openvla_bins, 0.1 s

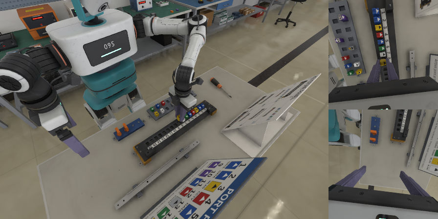R -291 94 492, 1 65 76, 61 60 -52, 128. L 78 37 743, 1 64 76, 61 60 -52, 21. Base. Camera 679, -1 -65 -76

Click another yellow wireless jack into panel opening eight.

128 128 128 128 128 128 255 128 130 130 128 128 128 0 128 128 128
